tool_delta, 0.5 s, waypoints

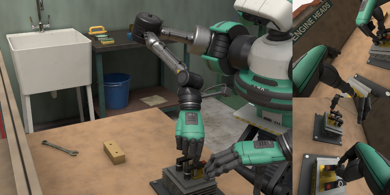R 127 526 822, 0 100 0, -7 1 -100, 3, tips 15 33 124, 16 57 126, 6 44 65, -9 41 57, -21 41 52. L 188 476 652, -35 94 5, 91 35 -22, 96, tips 15 12 123, 21 -106 124, 4 -106 125, -13 -107 122, -28 -104 102. Base. Camera 1441, -1 38 92, 100 2 0

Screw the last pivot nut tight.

R499499500499500619497t502510497i502485494m500501498r499502498l500501499 L501500500 B500500500
